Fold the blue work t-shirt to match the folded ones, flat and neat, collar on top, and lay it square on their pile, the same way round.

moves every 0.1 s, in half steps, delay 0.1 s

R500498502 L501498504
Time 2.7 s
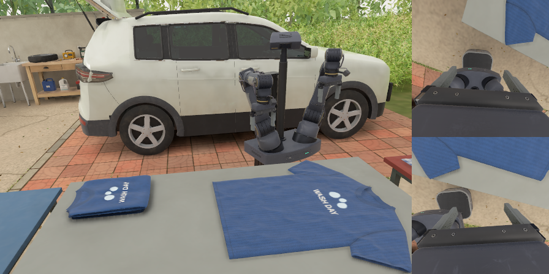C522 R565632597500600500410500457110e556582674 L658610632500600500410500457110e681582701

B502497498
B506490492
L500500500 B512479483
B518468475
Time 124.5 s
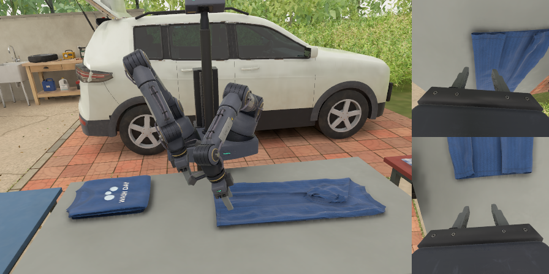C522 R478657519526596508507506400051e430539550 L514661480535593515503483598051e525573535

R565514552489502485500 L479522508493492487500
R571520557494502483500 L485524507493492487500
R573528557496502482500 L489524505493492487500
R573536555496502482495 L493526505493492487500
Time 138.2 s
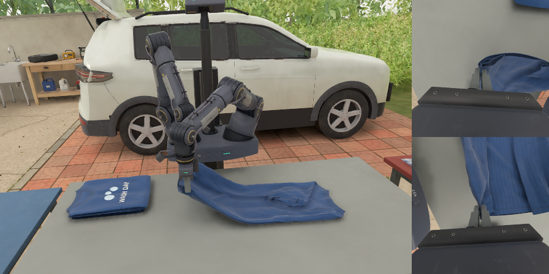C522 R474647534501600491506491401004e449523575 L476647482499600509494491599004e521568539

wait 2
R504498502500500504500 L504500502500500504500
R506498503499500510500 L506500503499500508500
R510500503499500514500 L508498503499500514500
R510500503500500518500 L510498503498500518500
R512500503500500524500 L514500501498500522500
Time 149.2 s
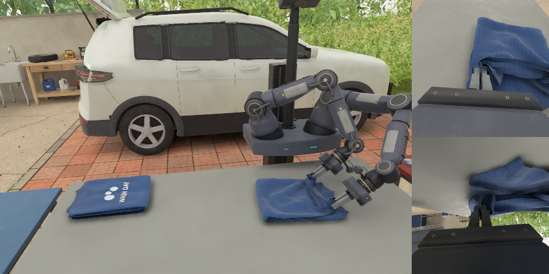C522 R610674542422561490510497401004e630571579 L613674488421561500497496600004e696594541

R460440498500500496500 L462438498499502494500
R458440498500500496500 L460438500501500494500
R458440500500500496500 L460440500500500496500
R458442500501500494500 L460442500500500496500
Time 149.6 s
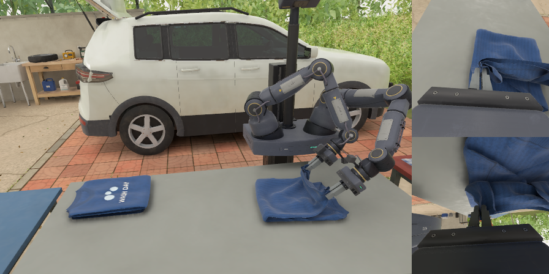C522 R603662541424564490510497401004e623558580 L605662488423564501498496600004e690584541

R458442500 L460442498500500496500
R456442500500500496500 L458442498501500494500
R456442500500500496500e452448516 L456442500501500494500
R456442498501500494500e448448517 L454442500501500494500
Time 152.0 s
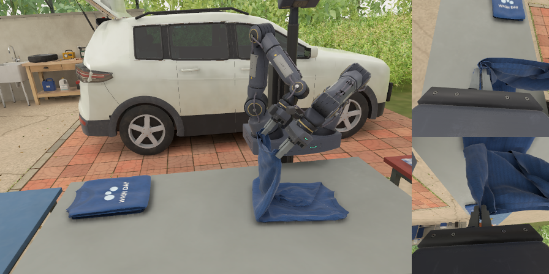C522 R554617539436577491510497401004e561520595 L557617485436576501497496600004e645562544

hold
R504498502
hold
R504496502
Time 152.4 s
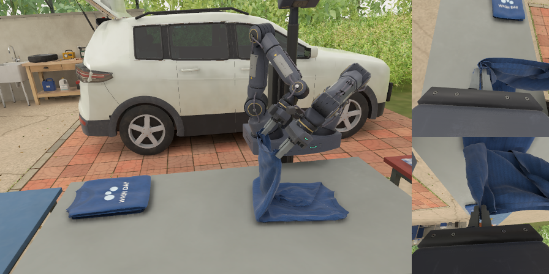C522 R554617539436577491510497401004e561520595 L557617485436577501497495600004e645562544

Re506500505
hold
hold
hold
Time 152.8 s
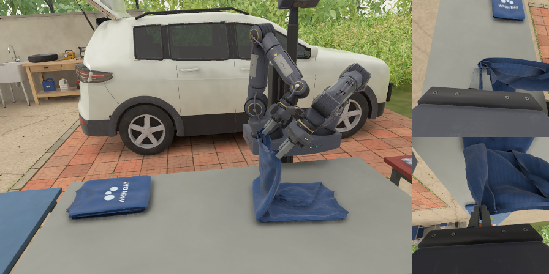C522 R554617539436577491510497401004e562520595 L557617485436577501497495600004e645562544

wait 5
R506504503 L506504505
R514508505 L510508505500502502500
R522512506500502502500 L518514504500502504500
R528516505500504504500 L524518504500502504500
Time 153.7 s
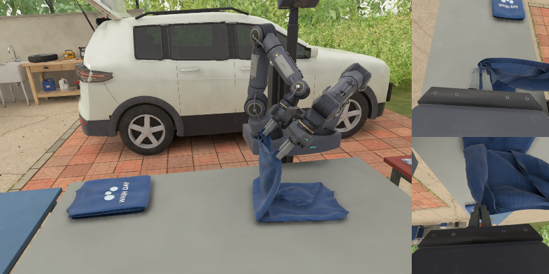C522 R555618539436577491510497401004e563521595 L558618485435576502497496600004e646562544

R534522505500504504500 L529524507500502504500
R540526506500502504500 L533528507499504506500
R539528508500502504500 L535530507499504506500
R539530508499504506500 L535532507499504506500
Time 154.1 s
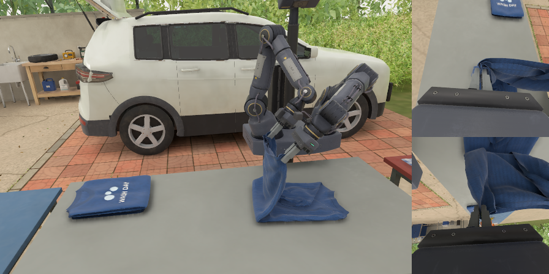C522 R562622540434575492508497400004e573522592 L563623486433574503499496600004e653563543

R537530508499504506500 L533532507499504506500
R538530506500504504500 L533532507501504506500
R538532506500504504500 L531532507501504506500
R536532505499504506500 L531534507499504506500
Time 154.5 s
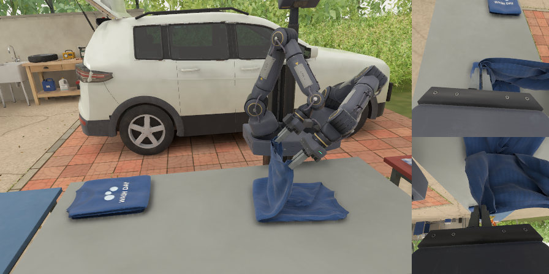C522 R570629541431572494505497400004e586526588 L570630487430571505502496600004e661566541

R535532507499504506500 L531534507499504506500
R533532507500504504500 L531532507499504506500
R534534505500504504500e555534487 L531536507500504504500
R532536505500502504500 L530536505500504504500
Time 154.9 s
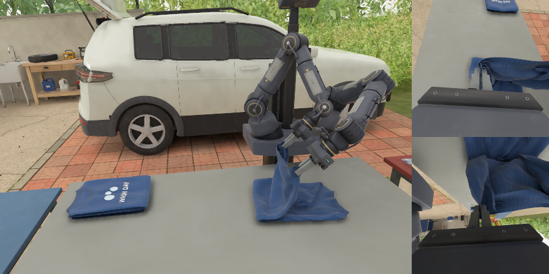C522 R577636542428569496502497400004e597532585 L577637488427568507505496600004e668570540

R532536505500502504500 L528536505500502504500
R530536505502500504500 L528536505500500504500
R530536503502500504500 L528534503500500504500
R528536503500500504500 L528536503500500504500
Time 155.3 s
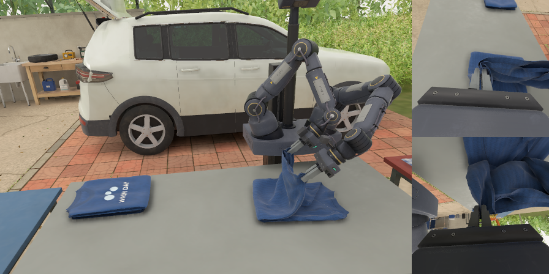C522 R584643542425566497501497400004e607539583 L583645488425566507506496600004e674575539

R528538501 L528538501500500504500
R528540501500500502500 L526538500500500504500
R528540501500500504500 L526538500
R526540500500500504500 L526538500500500502500e514526497
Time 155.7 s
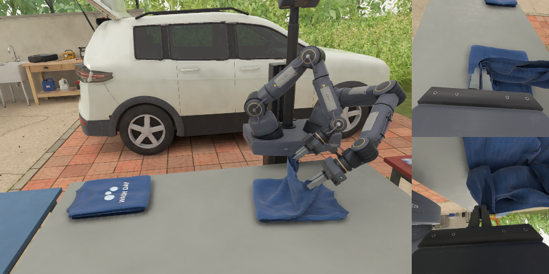C522 R590651542424564497501497400004e614547580 L589653488423563507507496600004e679581538

R526540500500500502500 L526538500500500504500e514528497
R526542500500500502500 L526540500
R528542501500500504500 L526538500500500504500
R526540500500500504500 L526536500500500504500
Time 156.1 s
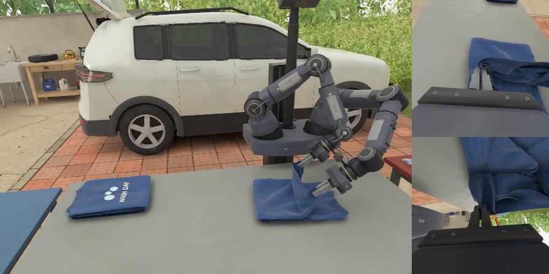C522 R596660542422562497501497400004e621556578 L595661488421561508507496600004e683586538

R528540501 L526538502
R528540501500500502500 L528538501
R526540502 L526538500
R524538502 L526538500500500502500
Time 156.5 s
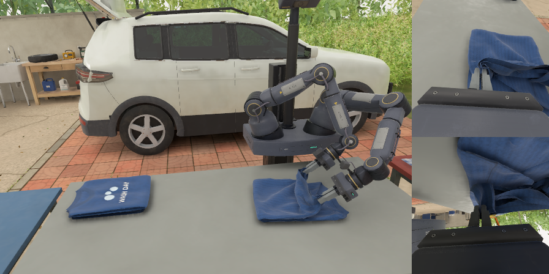C522 R602669542420560497501497400004e626565576 L600669488420560507507496600004e687593538

R522534500500500500500 L522532502
R520530500 L518528502
R514520501 L512520501
R508514501 L508514501500500500500
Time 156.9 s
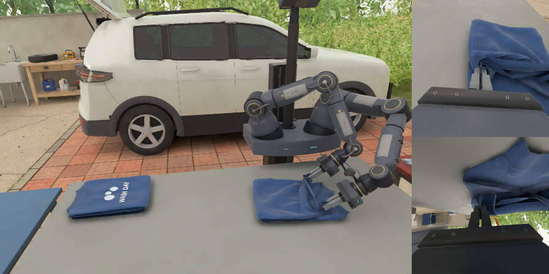C522 R607676542420559497501497400004e630573575 L605676488420559507507497600004e689598538

R504508500 L504506500
hold
R500498502500500500500
hold
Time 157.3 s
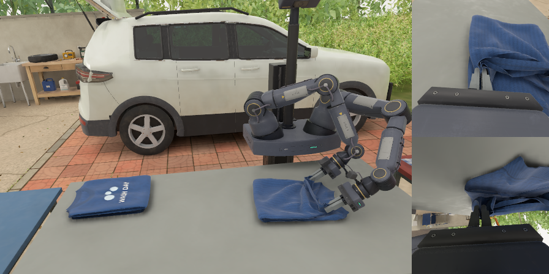C522 R609678542419559497501497400004e630576575 L607678488419559507507496600004e690600538

hold
hold
hold
R496500502e504504504
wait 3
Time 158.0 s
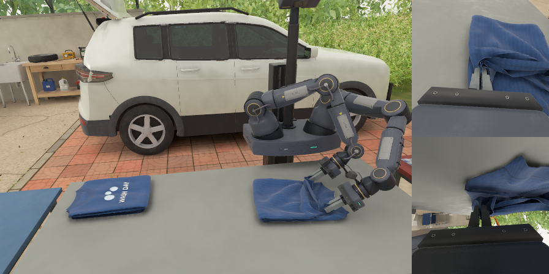C522 R608678542419559497501497400004e631576576 L607678488419559507507496600004e690600538

R498500500
L500498502
L502498502
R500498502 L506498503
R502498502 L510498501
R506498503 L514498501
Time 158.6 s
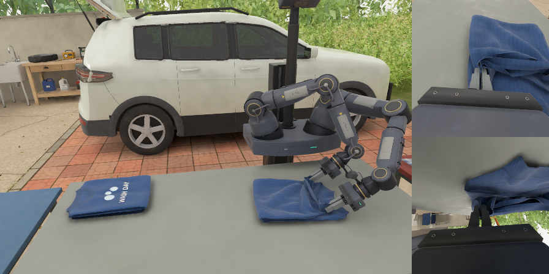C522 R608678541419559497501497400004e631576575 L608678488419559507507496600004e690600538

R506500503 L516498502
R506500503 L518500502
R506500503 L518500502
R506498501 L518498502
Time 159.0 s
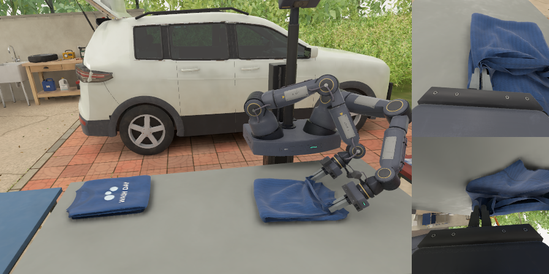C522 R610678542420559497501497400004e631577576 L611678488419559508507496600004e692600539

R506498501 L516498502
R504500502 L514498501
R502500502 L510498501
L506498501
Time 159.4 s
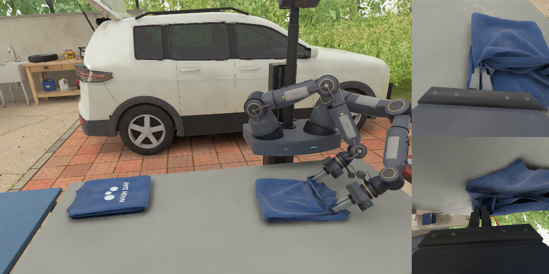C522 R611678542419559497501497400004e631577576 L615678488419559508507496600004e694600540

hold
hold
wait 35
R500500504500500500510 L498498500500500500510
R499500508500500500518 L498498496500500500518
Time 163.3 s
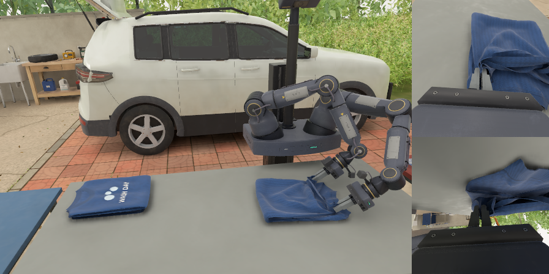C522 R612678542419559497501497400004e631577576 L616678488419559508507496600004e694600540

R499498512 L499498494
R499498512500500500522 L499498492500500500517
R501496510 L501498492
R503496510500500500504 L503496494500500500504
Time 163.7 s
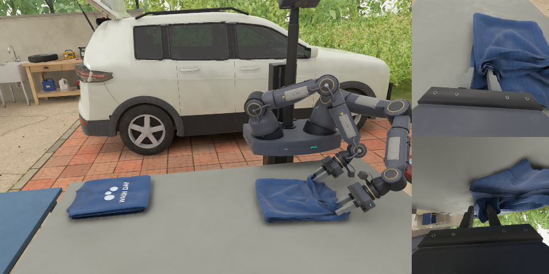C522 R612678543419559497502497400030e632577577 L616678486419559508507496600030e693601540

R507492509 L507492495
R511490507 L510488497
R518486504500500496500 L516484498498500496500
R524482504501500492500 L524480498499500492500
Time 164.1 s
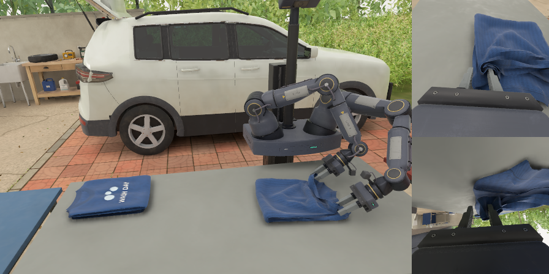C522 R614677545419559497502497400034e632576578 L618677485419559508507496600034e693600540

R528478503499500488500 L528478499499500488500
R530478503499500486500 L530478499501500486500
R530478503500500484500 L528478499499500486500
R528480503499500486500 L528480499499500486500
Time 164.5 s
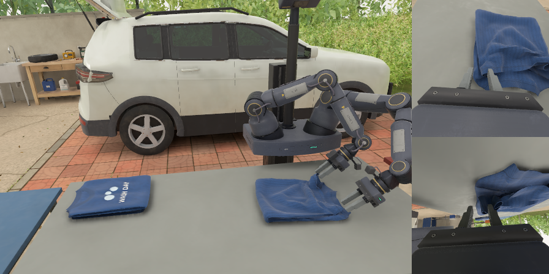C522 R620672545425566497501497400034e630571578 L624672484425565507506496600034e694594541

R524482502499500488500 L522482500499502486500
R518488502499500490500 L516486502501500488500
R508492501 L508492501501500494500
hold
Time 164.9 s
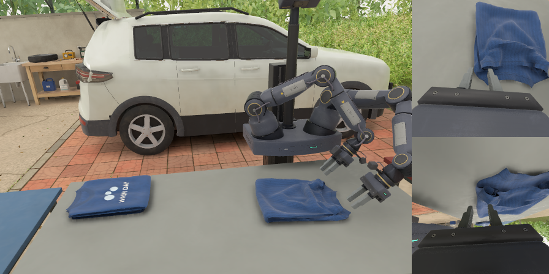C522 R625669545431572496501496400034e628566579 L628670484431572507506495600034e694587542

R498498502500500498500
L498498502
hold
R498500502
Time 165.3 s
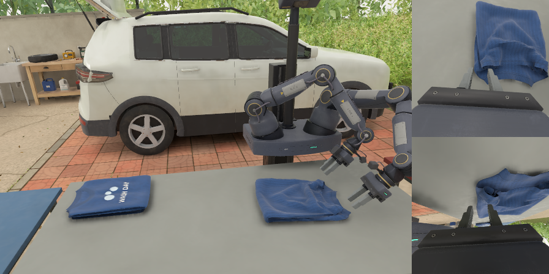C522 R625669545431572497501496400034e628566579 L629669483431572508506495600034e694587542

Le510512503
Le522526506
Le527538507
Le527540509
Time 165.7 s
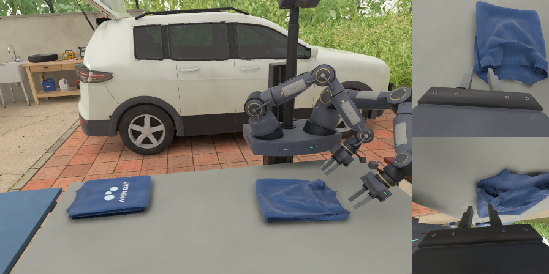C522 R625669545431572497501496400034e628566579 L629669483431572508506496600034e696589542

Le525542508
Le518534506
hold
hold
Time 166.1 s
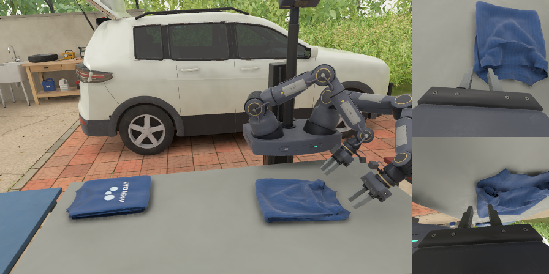C522 R625669545431572497501496400034e628565579 L629669483431572508506495600034e701597544

hold
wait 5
R496498500 L494498503
R494498499498502502503 L490498503502500500504
R492500497496502504500 L484500504504498500500
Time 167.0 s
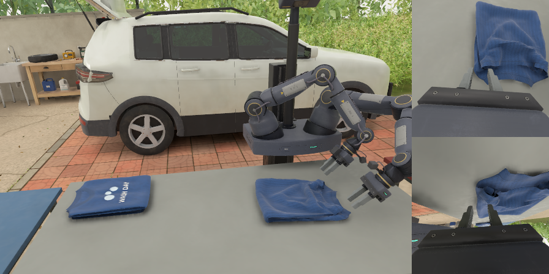C522 R625669545431572497501496400034e628566579 L628669484431572508506495600034e701597544

R492500495494502503506 L480500504506498501507
R490502495494502503500 L475500506506498503500
R486504495493502505506 L471502505508498503503
R486506495491502505500 L473506506508498503500
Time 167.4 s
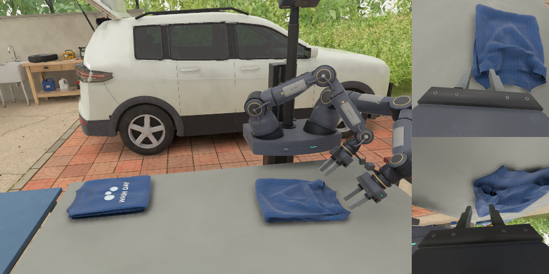C522 R623670544429570495499492400044e628567579 L624670484430570510505491600044e699598543

R489506493491502505503 L475506506508498503503
R490506495491502505500 L480506504508498503500
R490508497491502505500 L482506504508498503500
R490510499492502503500 L486510503508498503500
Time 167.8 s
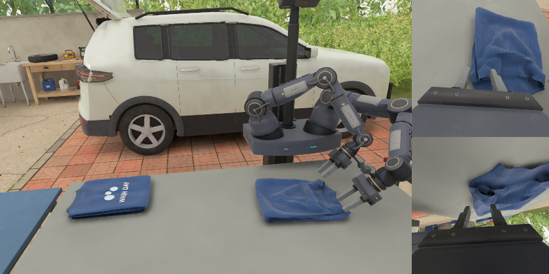C522 R621671542426567492498487401047e630569580 L620671485428568513504485599047e696600541

R490510499494502503500 L490510501
R492514499 L492514501502498500500
R494518499498502500503 L492518503502498500503
R494524501 L494522501
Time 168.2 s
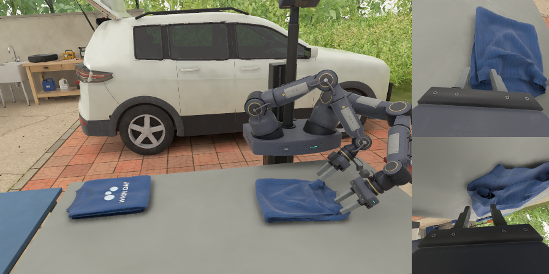C522 R620674542425565491498483402047e632572581 L618674485427567514503482598047e694603540

R494526501500500500500 L494524501
R496526502 L496526502
R498522502 L496522502
R496518502 L498516502
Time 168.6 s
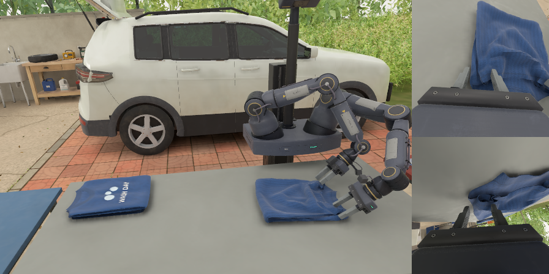C522 R619679542424565491497483402050e633576580 L617679485427567514502482598050e693606539

R496514502 L498512502
hold
hold
hold
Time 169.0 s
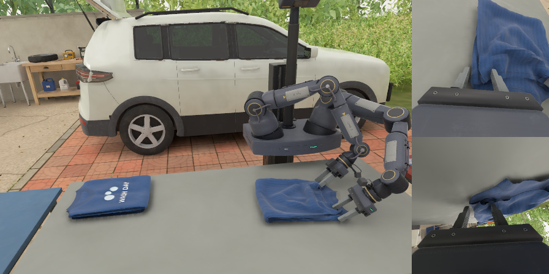C522 R619682542424565491497483402050e634579579 L617682485427567514502482598050e692608539

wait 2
R498502502 L498502502
R498504502 L498504502
R498508500e504510504 L496508502
R496510500 L496508502
R496508500500500500497 L496508502
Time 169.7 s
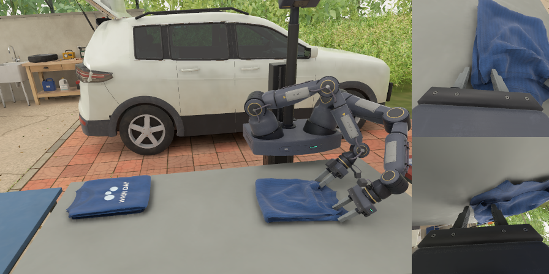C522 R619683542425565491497483402050e634579579 L617683485427567514502482598050e692609539

R498506502500500498496 L498506502
R498506500500500498509
hold
R498504500
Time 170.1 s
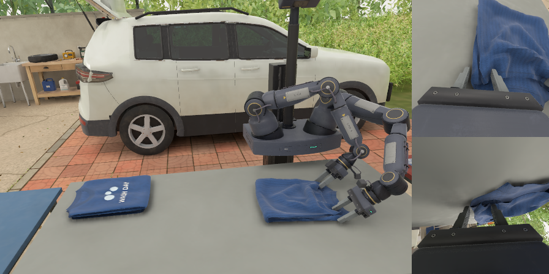C522 R619684542424565491497483401048e634580579 L617684485427567514502482598050e692610539

hold
hold
hold
R498504500498500500494 L496504504500500498495
R496504498498500500490 L498504504502500498490
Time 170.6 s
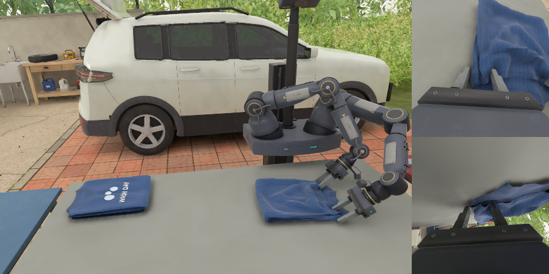C522 R619684541424565491497483401049e634580579 L617684485427567514502482598050e692610539

R496504496496500498500 L497504506
R497504494496500498490 L497504508502500498485
R497504494496500498490 L497504510504502498500
R496502496496500500490 L497504514504502498479
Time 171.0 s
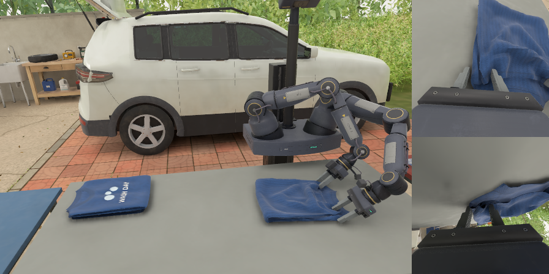C522 R619684541424565490497482402039e634581579 L617683485427567514502482598050e692610539

R497502494 L497504514
R497502494498498500490 L497504516504500500474
R496502496498498498490 L497502514
R498502498498500498490 L497500510504500498490
